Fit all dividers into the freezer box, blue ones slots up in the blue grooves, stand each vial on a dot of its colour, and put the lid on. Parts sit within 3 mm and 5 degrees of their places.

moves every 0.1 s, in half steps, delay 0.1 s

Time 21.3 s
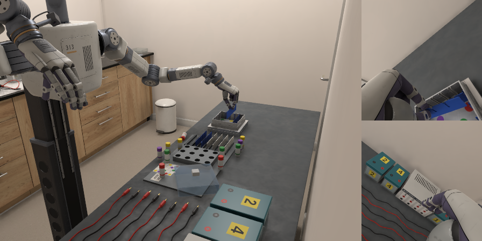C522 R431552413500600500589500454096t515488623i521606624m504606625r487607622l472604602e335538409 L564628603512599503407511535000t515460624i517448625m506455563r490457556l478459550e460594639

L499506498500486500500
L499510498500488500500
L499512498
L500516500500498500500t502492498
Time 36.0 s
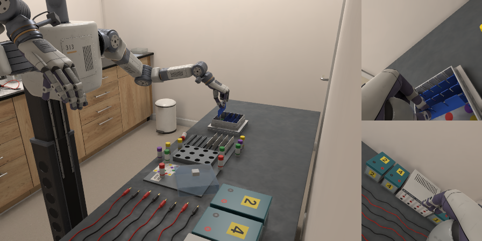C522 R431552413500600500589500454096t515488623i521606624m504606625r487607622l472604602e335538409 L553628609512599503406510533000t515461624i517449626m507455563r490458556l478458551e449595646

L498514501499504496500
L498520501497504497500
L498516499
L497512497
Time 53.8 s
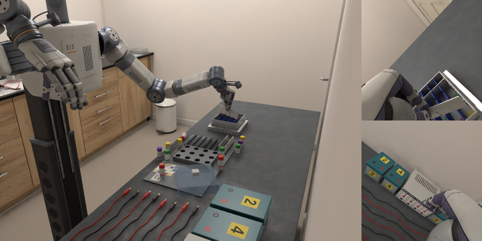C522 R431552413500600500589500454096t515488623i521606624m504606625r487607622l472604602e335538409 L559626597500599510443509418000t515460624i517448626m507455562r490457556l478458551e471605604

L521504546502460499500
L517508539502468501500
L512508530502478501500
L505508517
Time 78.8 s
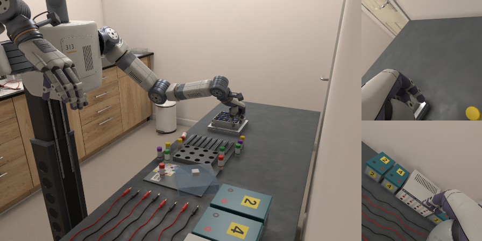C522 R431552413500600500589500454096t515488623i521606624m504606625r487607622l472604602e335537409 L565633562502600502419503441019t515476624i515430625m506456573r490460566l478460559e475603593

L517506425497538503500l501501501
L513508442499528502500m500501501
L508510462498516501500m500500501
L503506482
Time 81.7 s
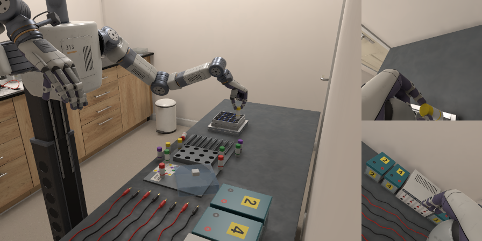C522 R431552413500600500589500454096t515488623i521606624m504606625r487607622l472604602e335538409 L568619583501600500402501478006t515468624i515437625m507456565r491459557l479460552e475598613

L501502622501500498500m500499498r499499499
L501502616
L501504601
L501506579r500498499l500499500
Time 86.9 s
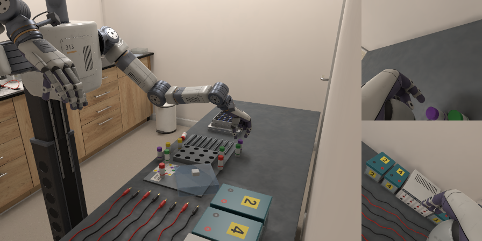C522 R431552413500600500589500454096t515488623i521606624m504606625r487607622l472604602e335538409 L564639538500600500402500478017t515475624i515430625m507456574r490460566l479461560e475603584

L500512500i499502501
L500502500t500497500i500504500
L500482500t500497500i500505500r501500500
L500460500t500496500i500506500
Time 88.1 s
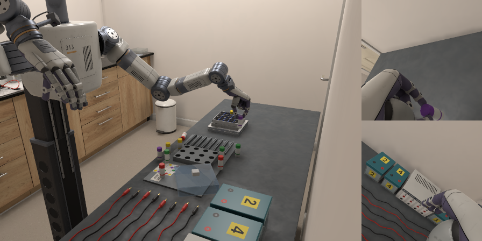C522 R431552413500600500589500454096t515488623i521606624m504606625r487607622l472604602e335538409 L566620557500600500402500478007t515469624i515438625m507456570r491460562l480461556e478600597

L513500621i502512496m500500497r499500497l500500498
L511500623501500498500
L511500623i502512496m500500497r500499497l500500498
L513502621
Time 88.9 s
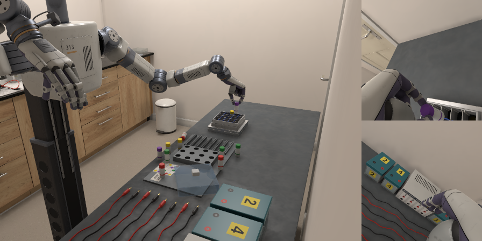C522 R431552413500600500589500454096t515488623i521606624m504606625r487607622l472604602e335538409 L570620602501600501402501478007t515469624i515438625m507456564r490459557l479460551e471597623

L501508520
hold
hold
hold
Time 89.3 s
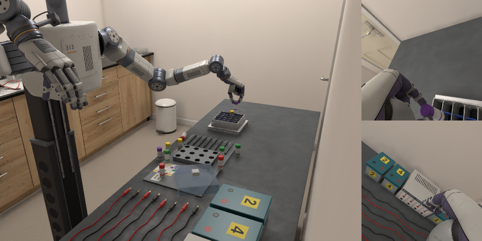C522 R431552413500600500589500454096t515488623i521606624m504606625r487607622l472604602e335538409 L571621608501600501402502478007t515469624i515438625m507455563r490457556l478459551e470596626

L500514500
L500530500
L498548501
L500556500
L500558500499500498500
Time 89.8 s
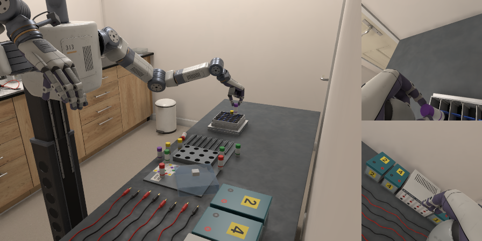C522 R431552413500600500589500454096t515488623i521606624m504606625r487607622l472604602e335538409 L571626608501600501402501478007t515469624i515438625m507455563r490457556l478459551e469598625

L500554500
L498540501
L498528501
L500514500e499498502
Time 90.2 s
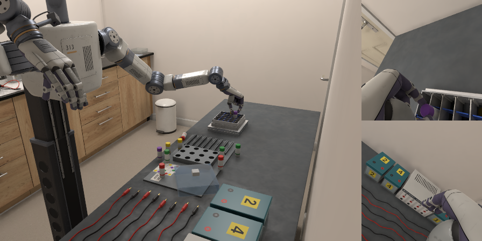C522 R431552413500600500589500454096t515488623i521606624m504606625r487607622l472604602e335538409 L570636608502600500402502478007t515469624i515438625m507455563r490457556l478459551e466601624

hold
hold
hold
hold
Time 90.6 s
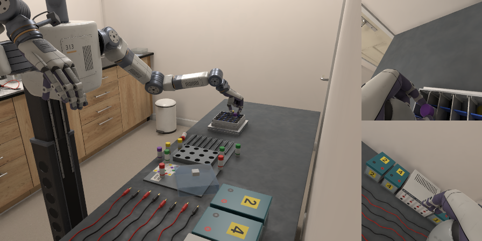C522 R431552413500600500589500454096t515488623i521606624m504606625r487607622l472604602e335537409 L570637608502600501402502478007t515469624i515438625m507455563r490457556l478459551e466600624

hold
Lt500494499i501506499
Lt500499500i500501500
Lt500502500i500498500
L502496499t500504500i500497500
L501480498
L499462490t500499500i500501500
L494456456500504500500t500503500i500496500m500501505r500502504l500501504
L487462416501506502500m500502507r500501504l500501503
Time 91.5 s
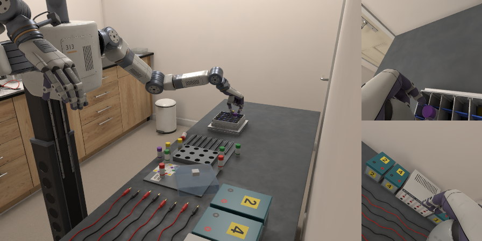C522 R431552413500600500589500454096t515488623i521606624m504606625r487607622l472604602e335537409 L570634607502600501402502478013t515473624i515435626m507455563r490457556l478459551e467600625

L485476386501508502500t500504500r500502507l501502506
L484486376501508502500i500498500m499500506l501501503
L484496374500508500500m499500505r500500504
L482498376498508501500m500501503r500500502l500500502
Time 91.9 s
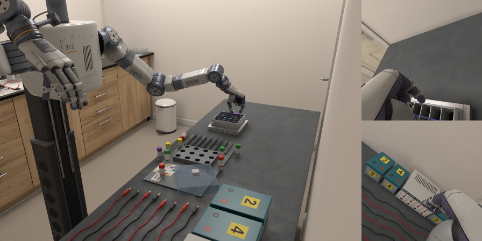C522 R431552413500600500589500454096t515488623i521606624m504606625r487607622l472604602e335537409 L568629589501600501402502483017t515476624i515431626m507457570r490460562l478461556e469601617

L482500376498508501500m500500502r500500502l501501502
L482500376499508502500r500500502l500500502
L484500374501508502500r500500502l500500502
L482502376501506502500l500500501
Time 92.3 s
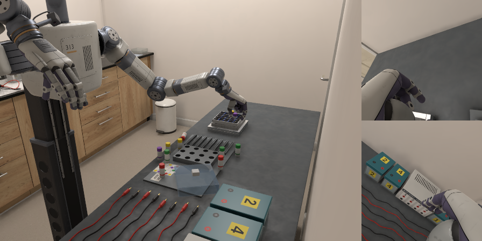C522 R431552413500600500589500454096t515488623i521606624m504606625r487607622l472604602e335537409 L565629565501600500401501488017t515476624i515430626m506457574r490459565l479461558e472604605

L482504376500506500500
L483508378500508500500e511496428
L484516390500508500500e507494436
L487526410500506500500
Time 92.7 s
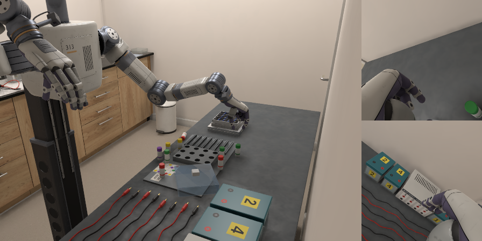C522 R431552413500600500589500454096t515488623i521606624m504606625r487607622l472604602e335538409 L562629542500600500400500492017t515476624i515430626m506457574r490459566l478461559e474603590

L492532440
L495530468498502501500
L497520490
hold
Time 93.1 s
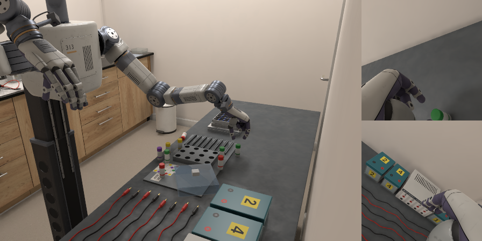C522 R431552412500600500589500454096t515488623i521606624m504606625r487607622l472604602e335538409 L560634528500600500400500495017t515476624i515430626m506457574r490459566l478461559e474603582

hold
L500500500
hold
L500510500t500499500i500503499
L500530500t500494499i500507498m500500499r500500498l501500499
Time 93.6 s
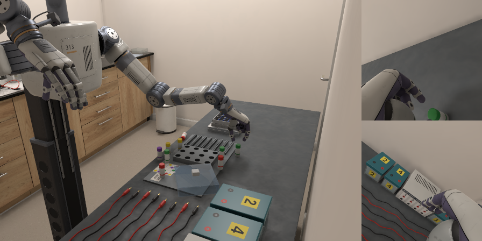C522 R431552413500600500589500454096t515488623i521606624m504606625r487607622l472604602e335538409 L560636528500600500400500495017t515476624i515430626m506457574r490459566l478461559e474603582

L498540501t500496500i500505500m500500501r500501500l501500500
L498536501i500502501m500500501
L500520500t500499501i500501501r500500501
Lt500498501i500504500
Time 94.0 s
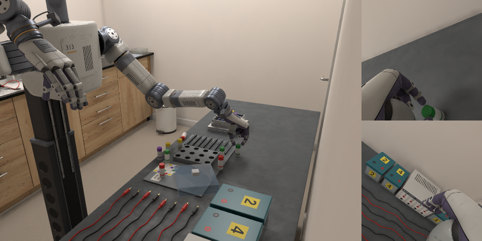C522 R431552413500600500589500454096t515488623i521606624m504606625r487607622l472604602e335538409 L560641528500600500400500495011t515472624i515435625m506457574r490460566l479461559e473604581

L500492500t500497501i500505500
L500472500t500495500i500505500
L502442506t500496499i500503499
L504412513t501492497i501507497m500500498r500500498l500499499
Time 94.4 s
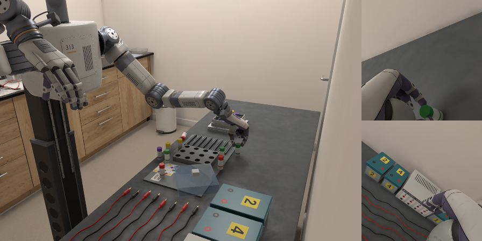C522 R431552413500600500589500454096t515488623i521606624m504606625r487607622l472604602e335538409 L560641528500600500400500495009t515471625i515437626m506457574r490460566l479461559e473604581

L508400535t501487496i502512496m500500497r500500497l500500497
L514410567502500499500t501487496i502512496l501500497
L519438598i502512496m500500497r500500497l501500497
L524464616m500500497r500500497e507492579
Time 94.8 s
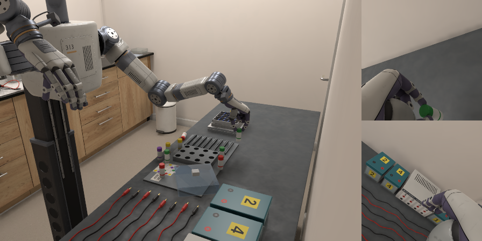C522 R431552412500600500589500454096t515488623i521606624m504606625r487607622l472604602e335538409 L561624534500600500400500495007t515469624i516438625m506457572r490460564l479461557e476602585

L524484622500500500500m500500497l500500498
L525494626m500500497r500500497l500500498
L525498622499500498500
L526500624m500500497r500499497l500499498
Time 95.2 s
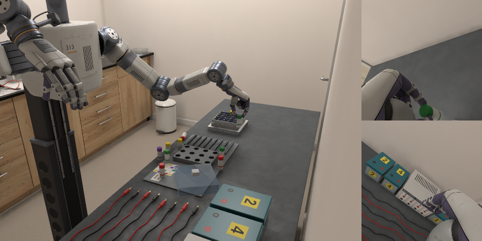C522 R431552413500600500589500454096t515488623i521606624m504606625r487607622l472604602e335538409 L565619556501600500400501495007t515469624i516438625m507456569r490460561l479461554e477600600

L524502624
L525500626m500500497r500499498l500499498
L524502618
L521504606
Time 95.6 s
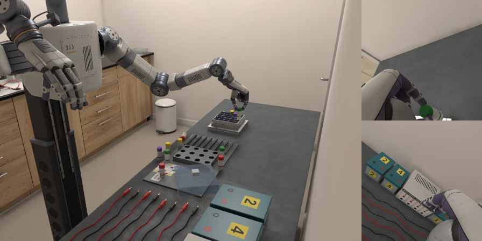C522 R431552413500600500589500454096t515488623i521606624m504606625r487607622l472604602e335538409 L570619580501600500400501495007t515469624i516438625m507456566r490459558l478460552e474599613

L517508584499500498500m500499498r500499499l500499499
L512510557
L507510533
Lr499499499
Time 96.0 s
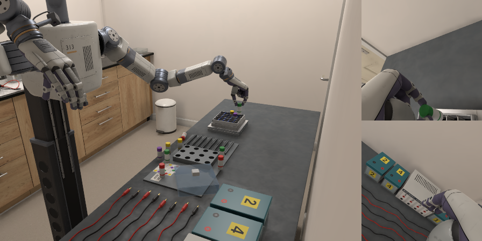C522 R431552413500600500589500454096t515488623i521606624m504606625r487607622l472604602e335538409 L573620597502600500400502495007t515469624i516438625m507456563r490458557l478459551e473596621

hold
hold
L499514498501500502500
L499530498499500504500
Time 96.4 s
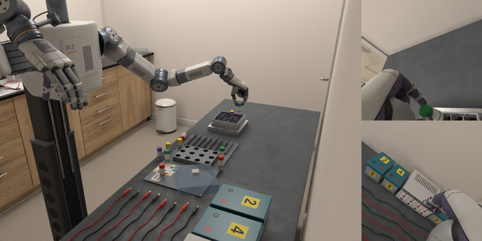C522 R431552413500600500589500454096t515488623i521606624m504606625r487607622l472604602e335538409 L574621599502600500400502495007t515469624i516438625m507455563r490458556l478458551e472596622

L499546498
L499554498
L499558498
L498554501
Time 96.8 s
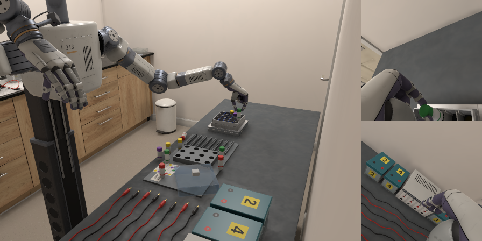C522 R431552413500600500589500454096t515488623i521606624m504606625r487607622l472604602e335538409 L573630598500600499400500495007t515469624i516438625m507455563r489458556l478458551e471598621

L500540500
L500528500
L500514500
hold
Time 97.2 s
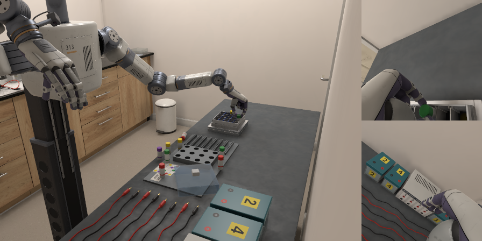C522 R431552413500600500589500454096t515488623i521606624m504606625r487607622l472604602e335538409 L573637598500600500400500495007t515469624i516438625m507455563r489458556l478458551e470600620

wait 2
L500500500t501494498i501506498
Lt500501500i500501500
Lt500502500i500498500
L500494500t500504500i500496500
L499480498
L498464492t500499500i500499500m500500501r500500501
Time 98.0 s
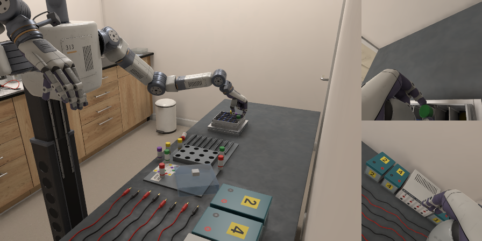C522 R431552413500600500589500454096t515488623i521606624m504606625r487607622l472604602e335538409 L573637599500600500400500495011t515472624i516436625m507455563r489458556l478458551e470600620

L486458464t500503500i499496500m500501505r500502503l500501501
L473462431m500500506r500502506l501502505
L461474403m500500506r500501504l501501504
L456486394m500500504r500500503l501501503
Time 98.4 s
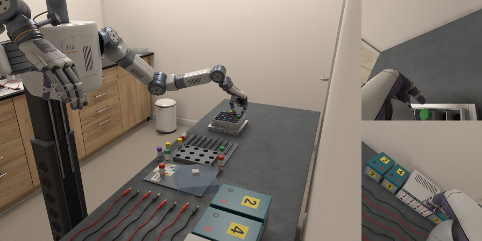C522 R431552413500600500589500454096t515488623i521606624m504606625r487607622l472604602e335538409 L571631593500600499400500495016t515475624i515432625m507456567r490459559l478460552e470600619

L455496390i500499500m499499503r500500502l501502503e497520459
L454500388m500500502l501502503
L455500392m500500502r500500502
L455500392m500500502r500500502
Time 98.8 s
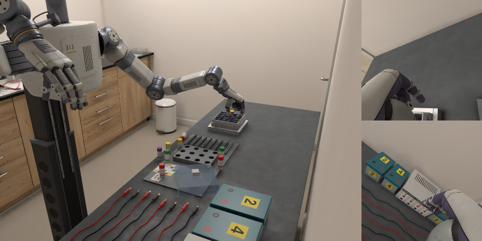C522 R431552413500600500589500454096t515488623i521606624m504606625r487607622l472604602e335538409 L563629572501600500400501495018t515476624i515430625m506456571r490460563l479462557e469604611

L455500390m500500502r500500502l500499501
L454500388r500500502
L455502390m500500501l500499501
L455500390m500500501
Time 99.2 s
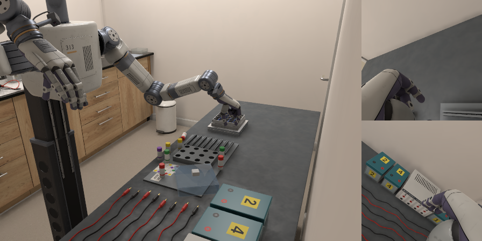C522 R431552413500600500589500454096t515488623i521606624m504606625r487607622l472604602e335538409 L555629551500600500400500495018t515476624i515430625m507456573r490460565l479461558e468608600

L458502393502500501500l500500501
L456506394
L461512403e496500439
L467518418e499496461
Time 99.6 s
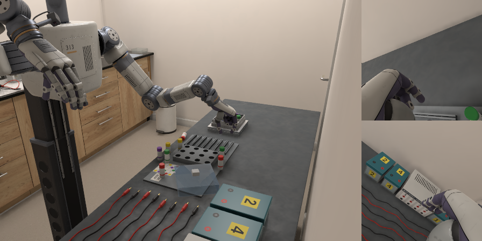C522 R431552413500600500589500454096t515488623i521606624m504606625r487607622l472604602e335538409 L546629531500600501400500495018t515476624i515430625m507456574r490460566l479461559e467609586

L479522446e506494484
L488522470e506496498
L495516489
hold
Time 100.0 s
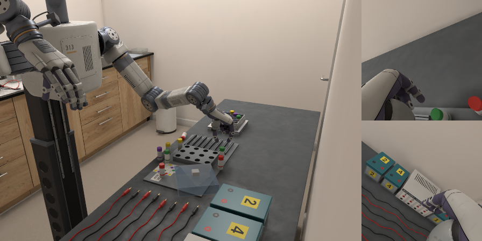C522 R431552413500600500589500454096t515488623i521606624m504606625r487607622l472604602e335538409 L542633519500600501400500495018t515476624i515430625m507456574r490460566l478461559e468608581

hold
hold
L500520500t500498500i500502500
L501538502498502501500t501494499i501506499m500500498r500500498l501499499
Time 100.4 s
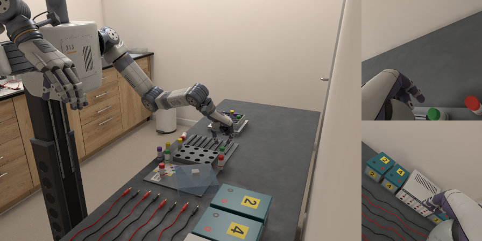C522 R431552413500600500589500454096t515488623i521606624m504606625r487607622l472604602e335538409 L541634518500600501400500495018t515476624i515430625m507456574r490460566l478461559e468608581

L499544502t500496500i500504500m499500500r501500500l501500500
L501528502t500497500i500504500m500500501
L500514500t500498501r500500501l500500501
L499502498t500497500i500504500m500500501
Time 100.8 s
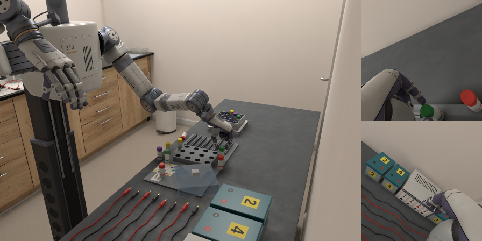C522 R431552413500600500589500454096t515488623i521606624m504606625r487607622l472604602e335538409 L542640519500600500400500496011t515472624i515434625m506456574r491460566l479461559e466610582

L499482498t500496500i500504500
L501460502t500496500i500504500
L503428510t500498499i500502499
L504410524t501493498i501506498m500500498r500500498l500500498
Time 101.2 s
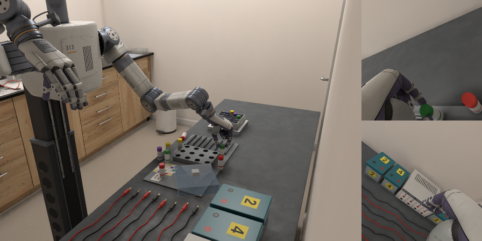C522 R431552413500600500589500454096t515488623i521606624m504606625r487607622l472604602e335538409 L541636518500600500400500496008t515470625i515436626m506456574r490460566l479461560e467609582

L509412554t501489496i502511496m500500497r500500497
L513432584t501488497i502511497l501500497e518488557
L517458607m500500497r500500497l501499497e508494581
L520478617499500498500i501511497m500500497r500500497
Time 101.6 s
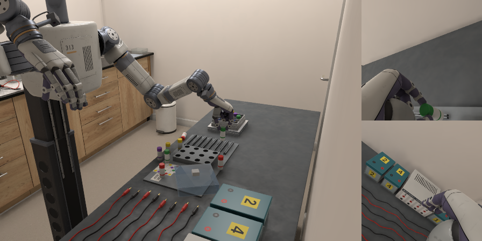C522 R431552412500600500589500454096t515488623i521606624m504606625r487607622l472604602e335538409 L543621530500600500400500496007t515468624i516437625m506456572r490460563l479461557e471607587

L519494621m500500497l500500498
L519498621m500500497r500500497l500500498
L519500619
L519500621m500500497r500499497l500499498
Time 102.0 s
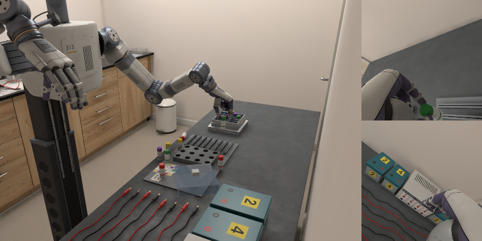C522 R431552413500600500589500454096t515488623i521606624m504606625r487607622l472604602e335538409 L547619552501600499400501496007t515468624i515437625m506456568r490460560l479460554e469607603

L519500619502500499500
L519500621m500500497r500499498l500499498
L519500621
L519500621m500499498r500499498l500499498
